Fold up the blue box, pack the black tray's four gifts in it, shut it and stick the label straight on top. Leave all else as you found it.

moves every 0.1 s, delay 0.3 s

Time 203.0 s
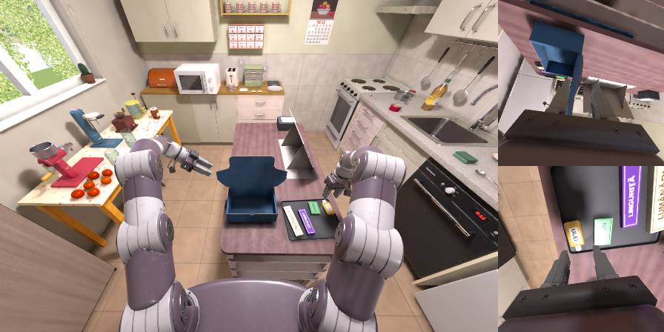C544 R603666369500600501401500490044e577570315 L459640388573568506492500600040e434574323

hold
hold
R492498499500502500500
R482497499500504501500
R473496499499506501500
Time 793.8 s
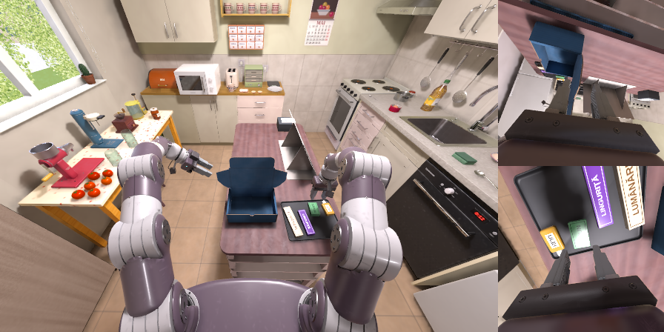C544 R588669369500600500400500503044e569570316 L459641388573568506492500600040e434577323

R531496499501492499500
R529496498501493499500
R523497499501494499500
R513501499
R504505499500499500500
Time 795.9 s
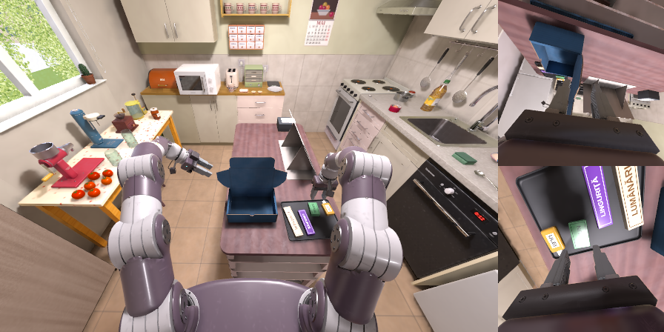C544 R588668369500600499400500503044e569570316 L459641388573568506492500600040e434577323

R508498499501498500500
R517497499501496499500
R526496499501494499500
R531495499501493500500
R529495499501493500500
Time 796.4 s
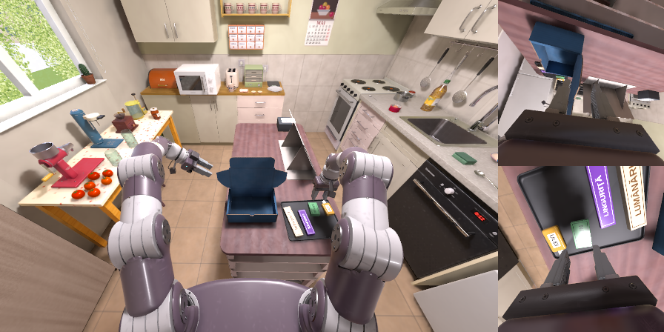C544 R590669369500600500400500501044e570570316 L459641388573568506492500600040e435577323

R523497499501495499500
R513501499500497499500
R503506499
hold
hold
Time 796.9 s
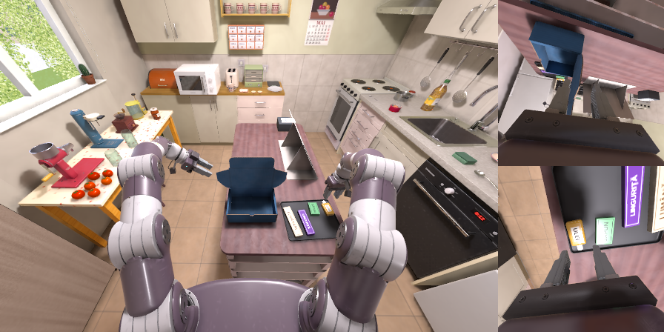C544 R604667369500600502400500490044e577572315 L459641388573568506492500600040e434577323

hold
R492498498500502500500
R483497499500504500500
R473496499500506500500
R468496499499507501500
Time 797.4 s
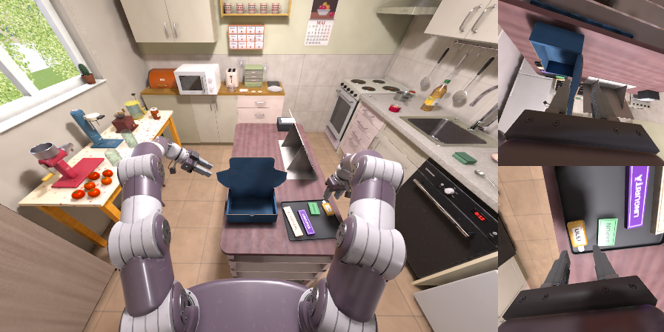C544 R604669369501600501401501490044e577573315 L459641388573568506492500600040e434577323

R471495499499507501500
R477497499499506501500
R487502499
R496506498
hold
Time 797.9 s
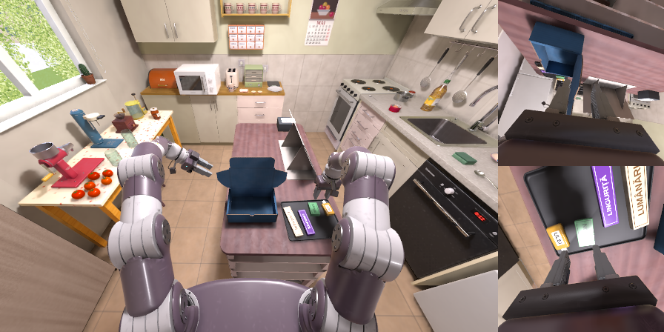C544 R590667369500600500400500501044e571570315 L459641388573568506492500600040e435577323

R501501499
hold
hold
R508498499500498500500
R517497499500496500500
R526496499501494500500
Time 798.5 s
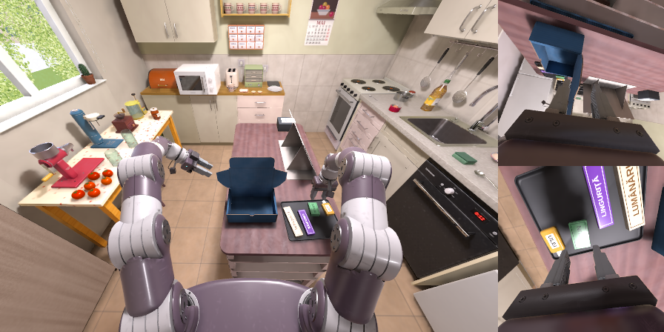C544 R588669369500600499400500503044e569570316 L459641388573568506492500600040e434577323

R531495499501493500500
R529495499500493499500
R523496499500494499500
R512502499
R503505499
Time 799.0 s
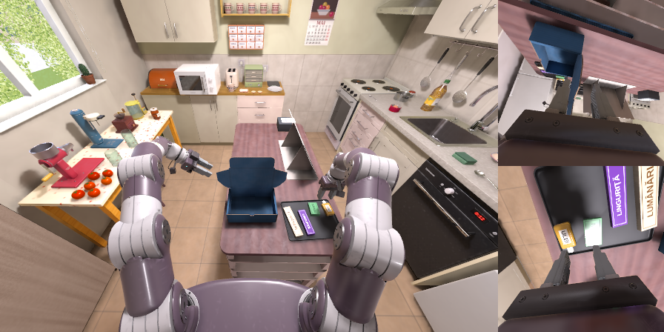C544 R598668369499600500400499495044e575572315 L459641388573568506492500600040e434577323

R500504499
hold
hold
R491498498500502500500
R482497498500504500500
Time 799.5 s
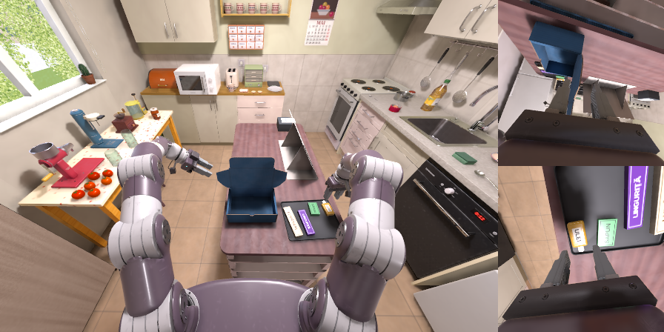C544 R604669369500600500401500489044e578574316 L459641388573568506492500600040e434577323

R474496499500506500500
R469495499500507500500
R471496499500507500500
R477497499500506500500
R487501499
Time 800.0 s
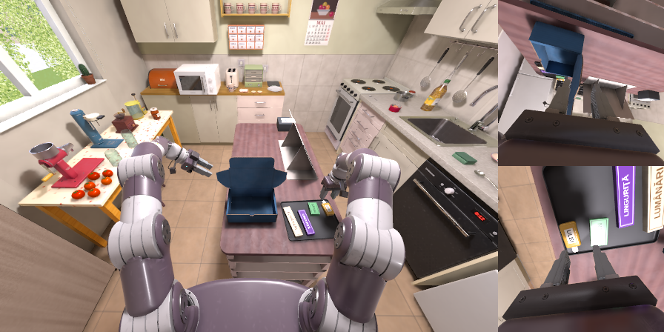C544 R598668369500600500400500495044e574572316 L459641388573568506492500600040e434577323

R496505498
R500505499500500501500
hold
hold
hold
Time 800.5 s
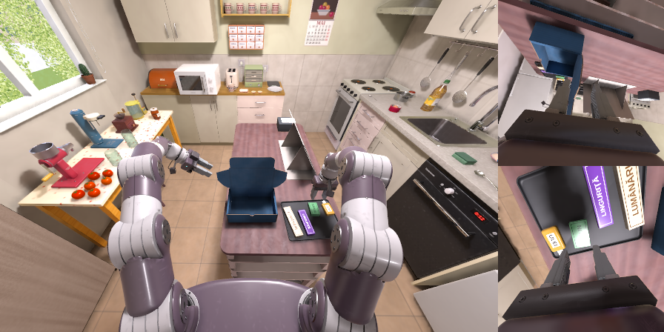C544 R588668369501600500400501503044e569570316 L459641388573568506492500600040e434577323

R508497499500498500500
R517497499500496500500
R526496498500494500500
R530495498500492500500
R528495499500493500500
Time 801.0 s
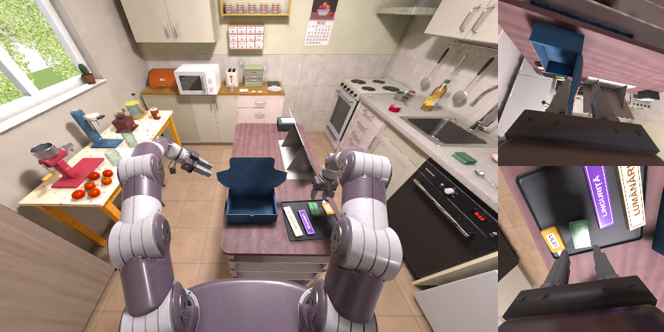C544 R589669369500600500400500502044e570570316 L459641388573568506492500600040e435577323

R522497499501495500500
R512502498500497499500
R504505499500499499500
hold
R499501499
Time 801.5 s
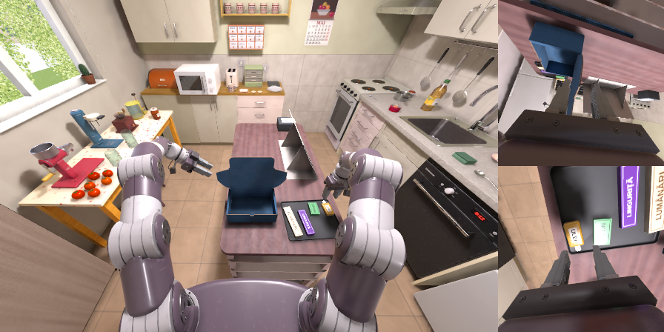C544 R603667368499600500400499490044e577573315 L459641388573568506492500600040e434577323

hold
hold
R492498499500502500500
R483497499500504500500
R473496499500506500500
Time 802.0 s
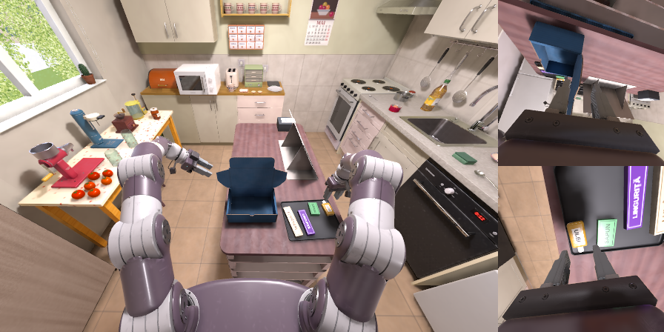C544 R604669368500600500401500489044e578574316 L459641388573568506492500600040e434577323

R469495499500507500500
R471495499500507500500
R477497499500506500500
R487502499
R496506499500501501500
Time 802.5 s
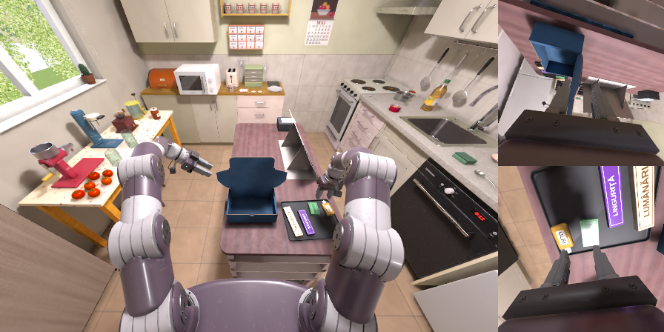C544 R592667369500600500400500499044e572570315 L459641388573568506492500600040e434577323

hold
R501501500
hold
hold
R508498499501498500500
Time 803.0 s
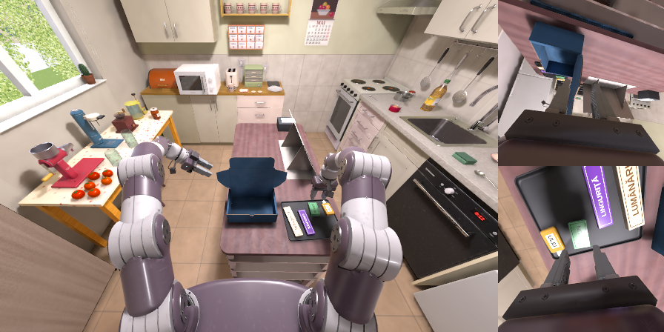C544 R588669369500600500400500503044e569570316 L459641388573568506492500600040e434577323

R517497499501496500500
R527496499501494499500
R532495499501492499500
R529495499501493499500
R522497499500495499500
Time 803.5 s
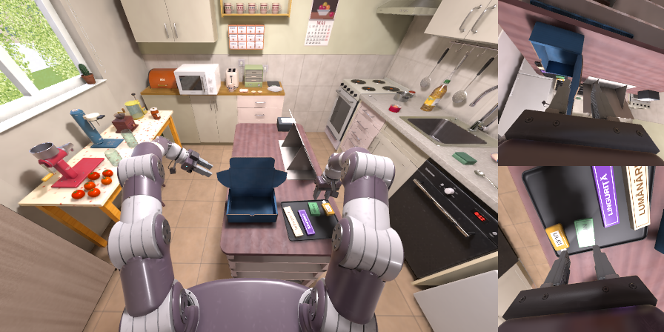C544 R593668369500600500400500499044e571570316 L459641388573568506492500600040e434577323

R512501499
R504506499500499500500
R500504499
hold
hold
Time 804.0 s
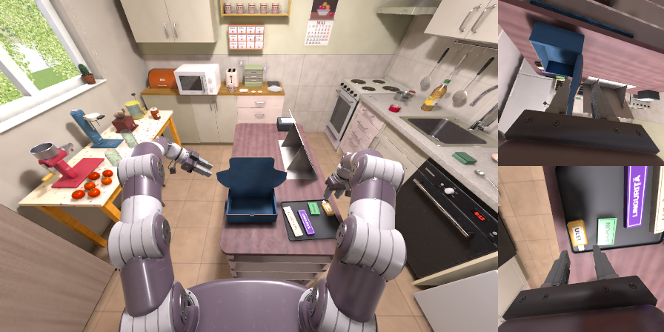C544 R604668369501600501401501490044e577573315 L459641388573568506492500600040e434577323

hold
R492498499500502500500
R483497499500504500500
R473496498500506500500
R468496498499508501500
R470495498499507501500
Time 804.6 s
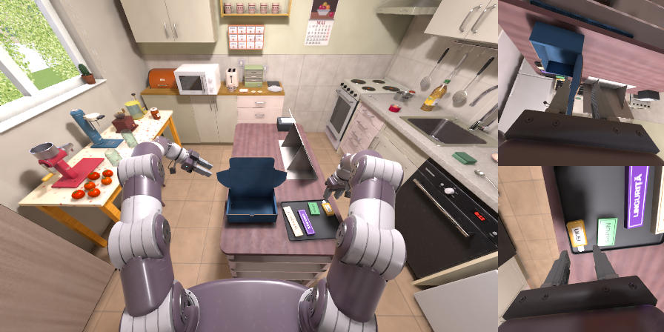C544 R603669369501600501400501491044e577573316 L459641388573568506492500600040e434577323

R477497498499505501500
R487502499
R496506499500501500500
hold
hold
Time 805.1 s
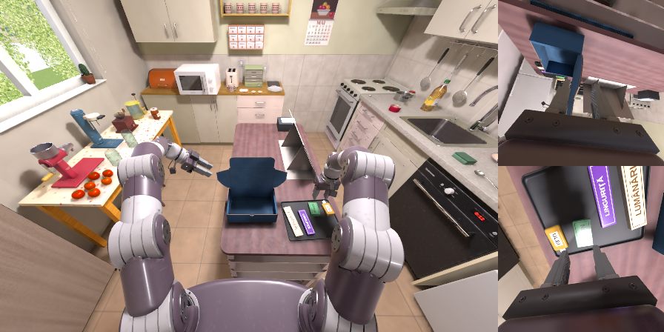C544 R589667369500600500400500502044e570569315 L459641388573568506492500600040e435577323

R500499499
hold
R501499499
R508498499500498500500
R517497500501496500500
R526496500501494500500
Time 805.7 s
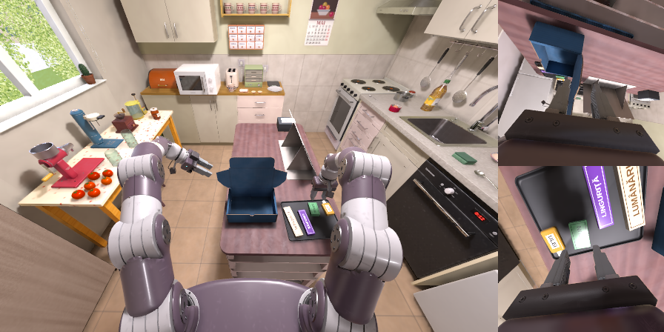C544 R588669369500600500400500503044e569570316 L459641388573568506492500600040e434577323

R531496499501492500500
R530496499501493499500
R523497499501495499500
R512501499
R504505499
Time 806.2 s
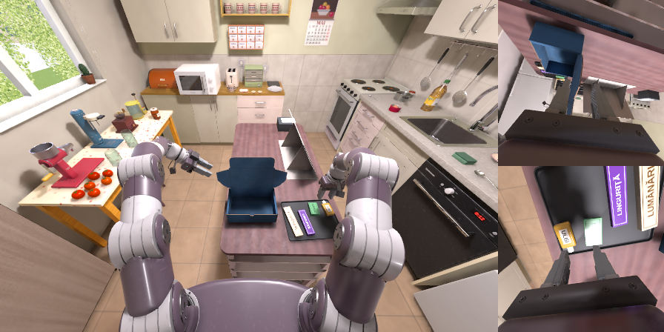C544 R598668369500600501400500494044e574571315 L459641388573568506492500600040e434577323

R500504499
hold
hold
hold
R492498499500501500500
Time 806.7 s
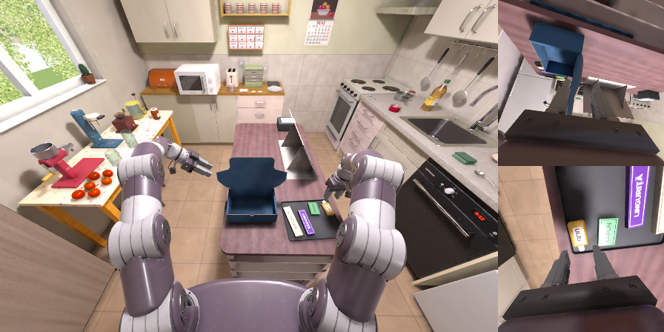C544 R604669369500600501401501490044e578573315 L459641388573568506492500600040e434577323

R483497499500504500500
R473495499499506500500
R468495498499507501500
R470495499499507501500
R476497499499506501500
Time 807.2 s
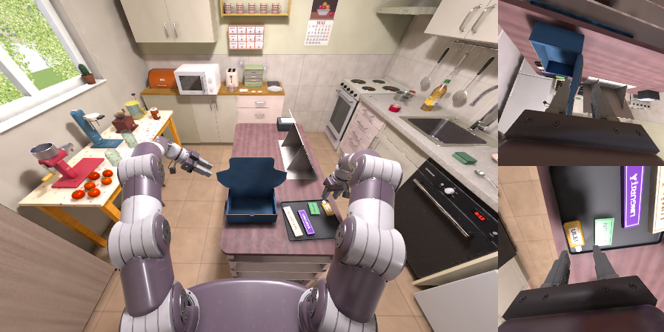C544 R601669369501600501400501492044e575572315 L459641388573568506492500600040e434577323

R487501498
R496505498
R500504499
hold
hold
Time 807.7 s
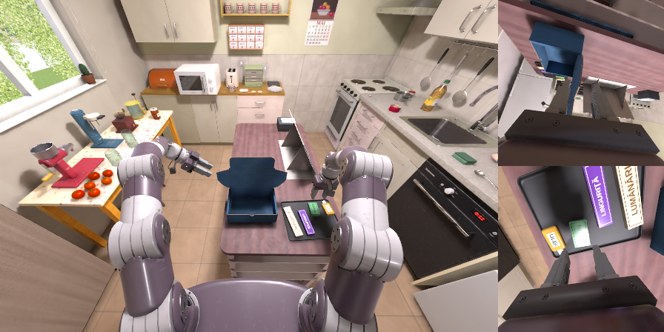C544 R588667369500600500400500503044e569569315 L459641388573568506492500600040e435577323

R500499499
R502499499
R508498499501498500500
R517497499501496499500
R526496499501494499500
R531496499501493500500
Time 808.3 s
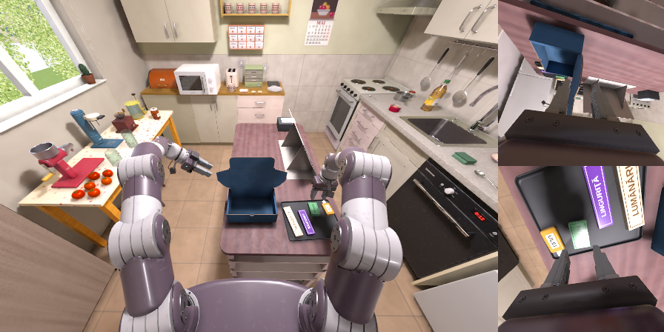C544 R588669369500600500400500503044e569570316 L459641388573568506492500600040e434577323

R529496499501493500500
R523498499500494499500
R513501499
R504505499
R500504499
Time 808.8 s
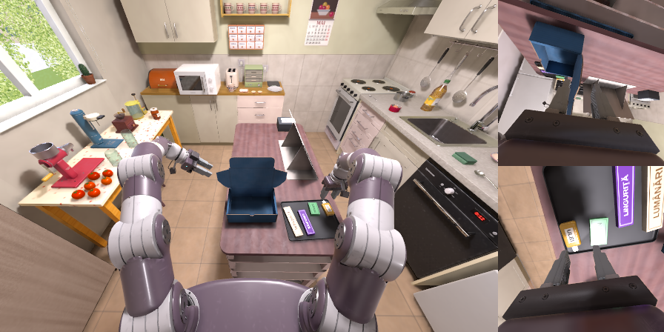C544 R601667369500600501400500492044e576572315 L459641388573568506492500600040e434577323

hold
hold
hold
R491498499500502500500
R482497499500504500500
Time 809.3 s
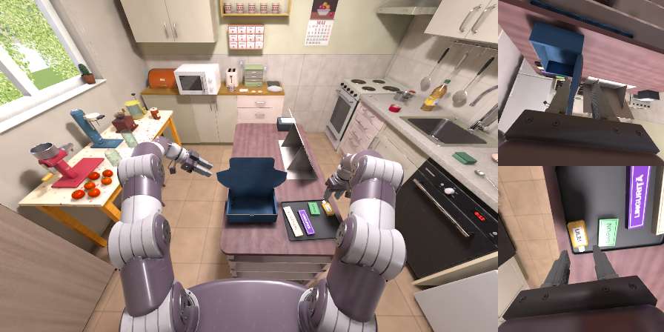C544 R604669369501600501401501489044e578573315 L459641388573568506492500600040e434577323

R473495499500506500500
R468495499499508501500
R470495499499507501500
R477497498499505501500
R487501498
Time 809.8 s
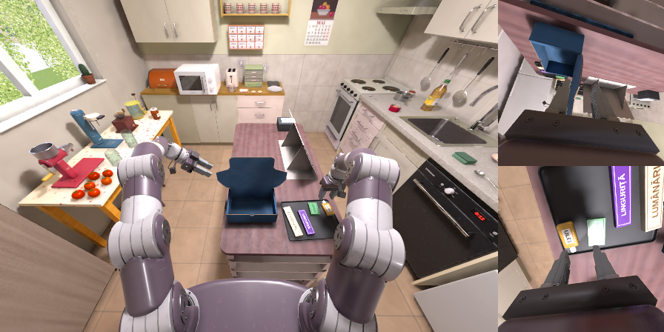C544 R596668369501600501400501496044e574571315 L459641388573568506492500600040e434577323

R496505499
R500505500
hold
R500499499
hold
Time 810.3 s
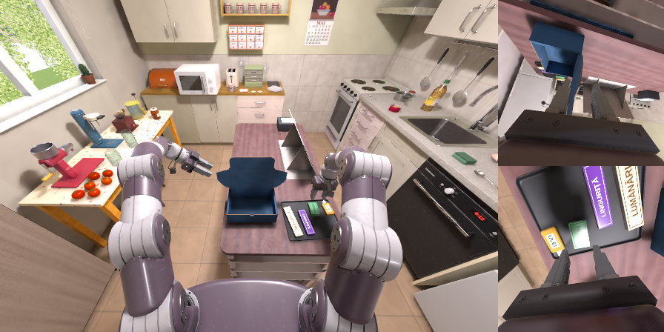C544 R588669369500600499400500502044e569570316 L459641388573568506492500600040e434577323

hold
hold
R509498499500499500500
R518497499501496500500
R526496498501494500500
R531496498500492500500
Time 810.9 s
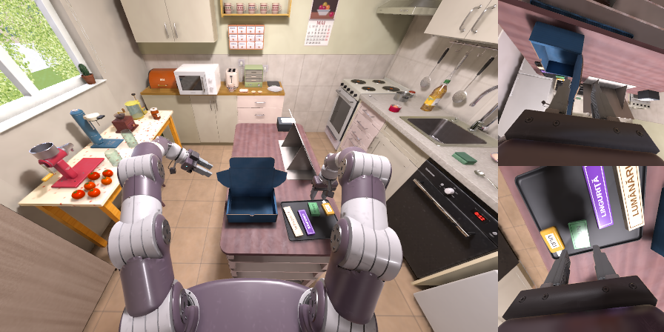C544 R588669369500600499400500502044e569570316 L459641388573568506492500600040e434577323

R530496499500493500500
R523497499500494499500
R512502499
R503505499
R500504499
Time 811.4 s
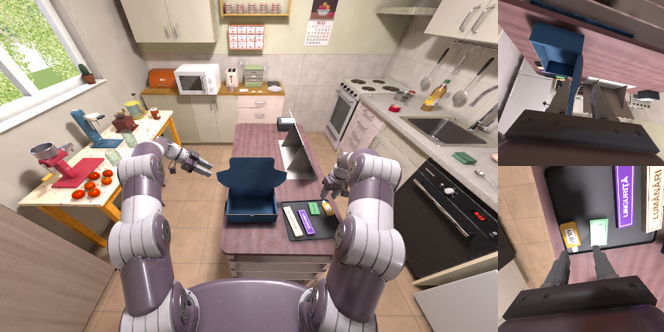C544 R601667369499600500400499492044e576572315 L459641388573568506492500600040e434577323

hold
hold
hold
R491498499500502500500
R482497499500504500500
R473496499500506500500
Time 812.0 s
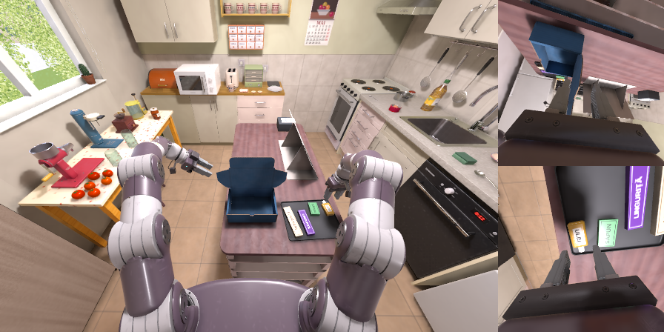C544 R604669369500600500401500489044e578574316 L459641388573568506492500600040e434577323

R469495499500508500500
R471495499500508500500
R477497499500506501500
R487501499
R496506499
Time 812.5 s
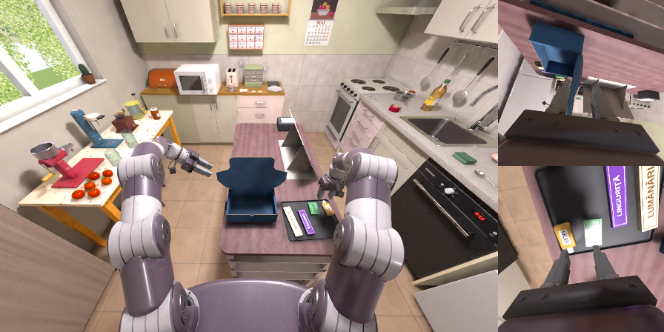C544 R594668369501600500400501497044e572571315 L459641388573568506492500600040e434577323

hold
R501501499
hold
hold
R508498499500498500500
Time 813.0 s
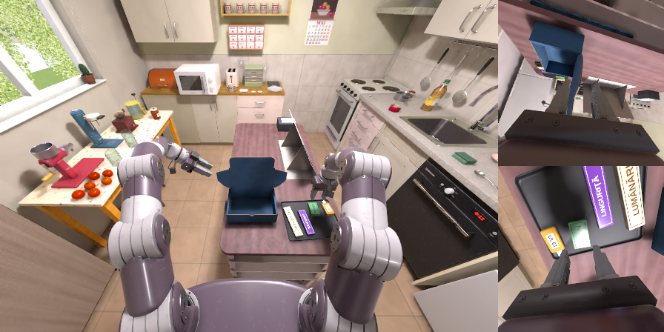C544 R588669369500600500400500503044e569570316 L459641388573568506492500600040e434577323

R517497499501496499500
R526496499501494499500
R531495499501492500500
R529496498501493500500
R523497499501495499500
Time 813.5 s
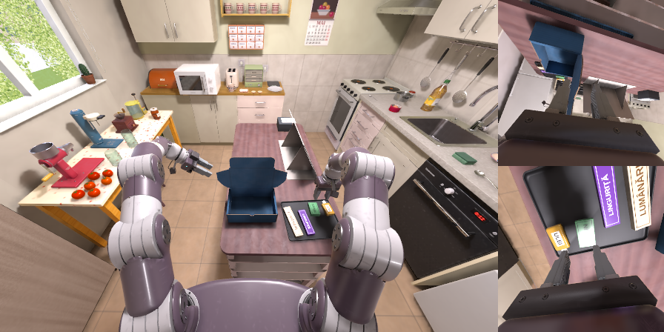C544 R593668369500600500400500499044e571570316 L459641388573568506492500600040e434577323

R512501499500497499500
R503505499
R500504499
hold
hold
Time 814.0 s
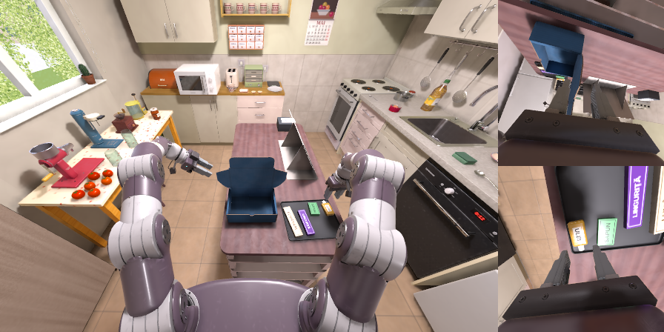C544 R604668369500600501401500489044e577573315 L459641388573568506492500600040e434577323

hold
R491498499500502500500
R482497499500504500500
R473496499500506500500
R469495498499508501500
R471495498499507501500
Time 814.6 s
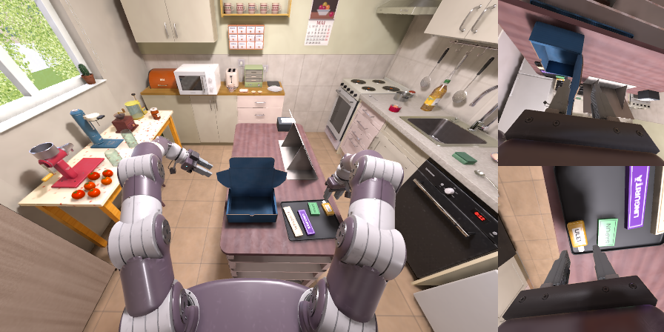C544 R603669369501600501400501490044e577573315 L459641388573568506492500600040e434577323

R477497499499505501500
R487501499500503501500
R496505499
R500505499500500500500
hold
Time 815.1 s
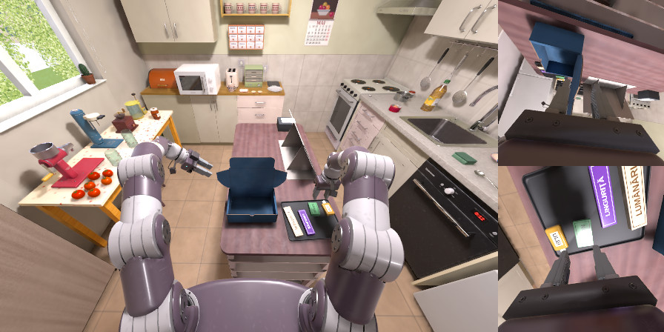C544 R589667369500600500400500502044e570569315 L459641388573568506492500600040e434577323

R500499499
hold
R501498499
R508498499500498500500
R517497499500496500500
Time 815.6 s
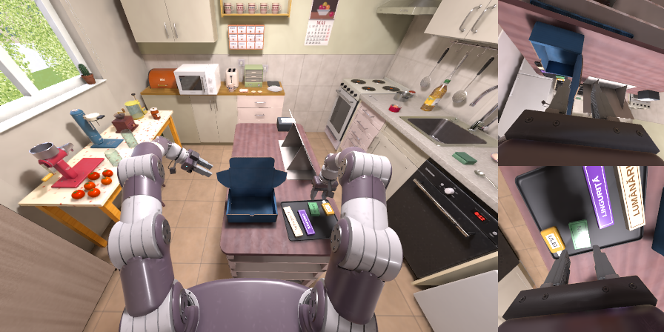C544 R588669369500600500400500503044e569570316 L459641388573568506492500600040e434577323

R526496499500494500500
R531496499500493500500
R529496499501493500500
R522497499501494500500
R512501499
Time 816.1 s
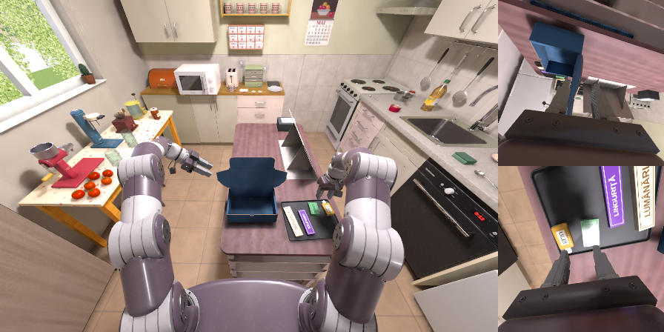C544 R596668369500600499400500496044e573571315 L459641388573568506492500600040e434577323

R504505499
hold
hold
hold
R492499499500502500500
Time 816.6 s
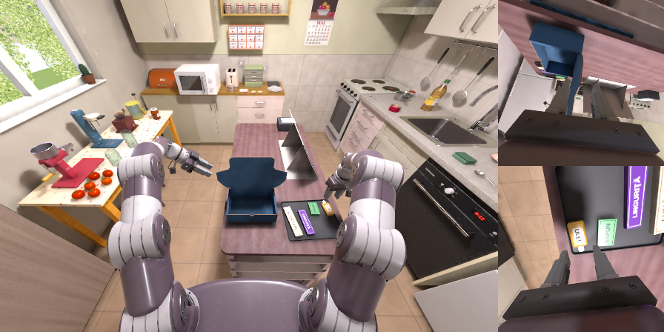C544 R604669368499600500401499489044e578574316 L459641388573568506492500600040e434577323

R483498499500504500500
R473496499500506500500
R468495498500507500500
R471495498500507500500
R478497498500505500500
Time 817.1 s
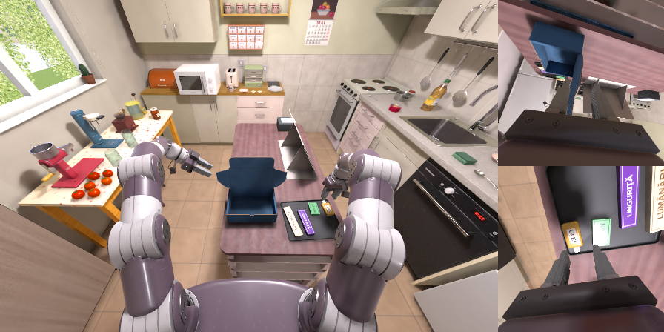C544 R599668369500600500400500493044e576573316 L459641388573568506492500600040e434577323

R488502499500503500500
R496505499
R500504499
hold
hold
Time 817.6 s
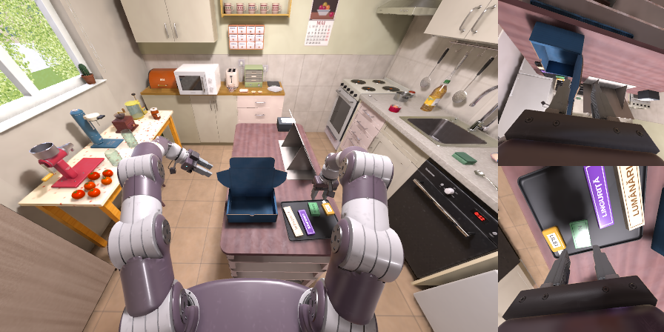C544 R588668369500600500400500503044e569569315 L459641388573568506492500600040e435577323

hold
R508498499500498500500
R517497499500496500500
R525496500500494500500
R530495500500493500500
R528496499500493500500
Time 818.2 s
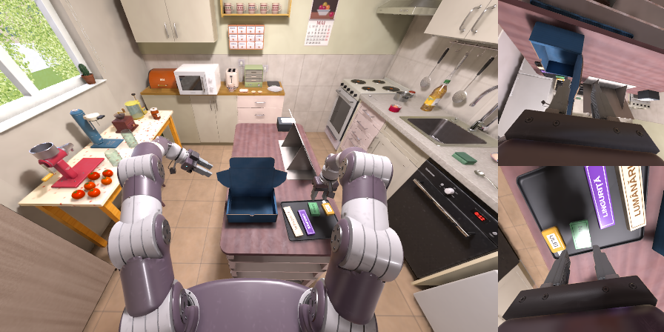C544 R590669369500600500400500502044e570570315 L459641388573568506492500600040e435577323

R522497499500494500500
R512502499
R504505499
R500504499
hold
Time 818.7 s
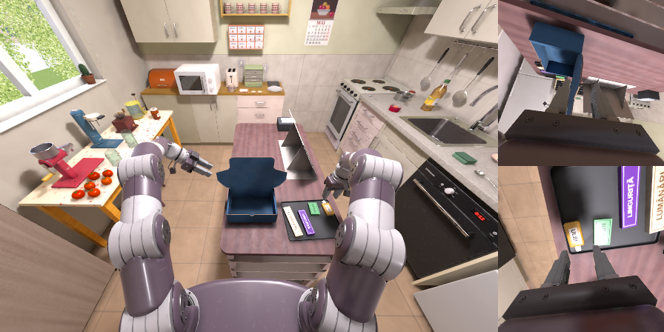C544 R603667368499600500401499490044e577573315 L459641388573568506492500600040e434577323

hold
hold
R491498499500502500500
R482497499500504500500
R473496499500506500500
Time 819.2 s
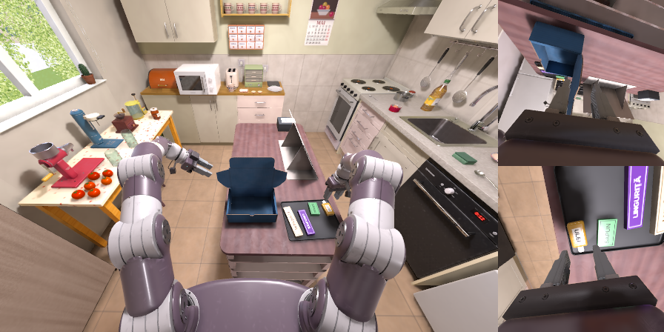C544 R604669369500600500401500489044e578574316 L459641388573568506492500600040e434577323

R469495499500507500500
R471495499500507500500
R477497499500506500500
R487502499
R496506499
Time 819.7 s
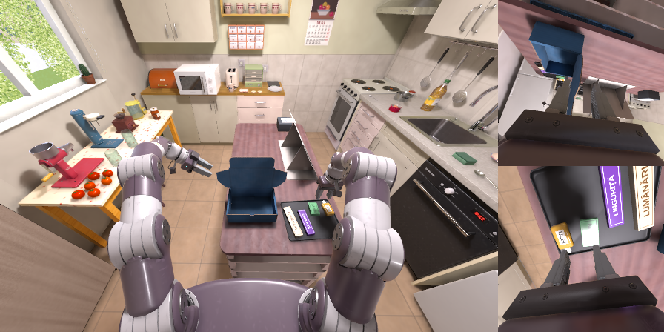C544 R592667369500600500400500499044e572571315 L459641388573568506492500600040e434577323

hold
hold
R500499499
hold
R501499499
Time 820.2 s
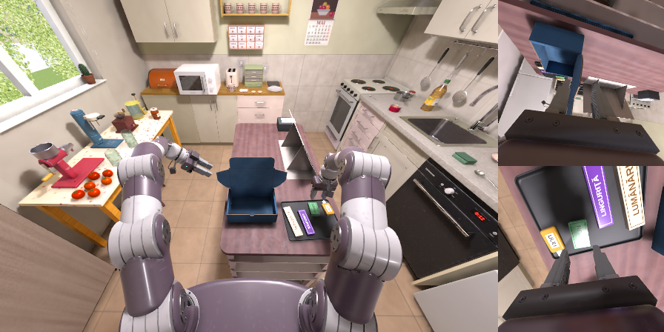C544 R588669369500600499400500503044e569570316 L459641388573568506492500600040e434577323

R508498499501498500500
R517497499501496500500
R527496499501494500500
R532496499501493499500
R529496498501493499500
R522497499500494499500
R512501499
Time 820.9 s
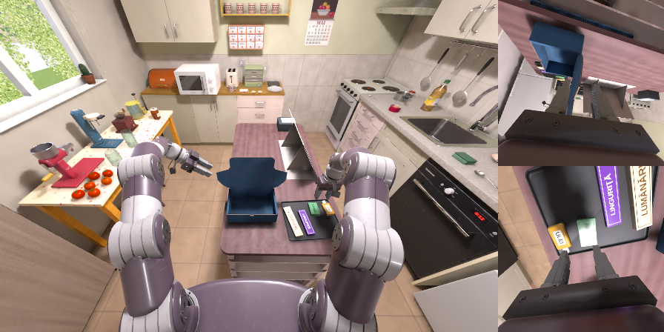C544 R595668369500600501400500497044e573571315 L459641388573568506492500600040e434577323

R504506499500499500500
R500504499
hold
hold
hold
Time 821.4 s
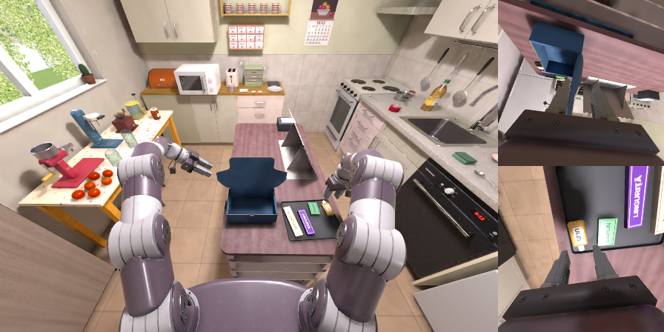C544 R604668369500600501401501489044e578573316 L459641388573568506492500600040e434577323

R492498499500502500500
R483497499500504500500
R473496499500506500500
R468495498499508500500
R470495498499507501500
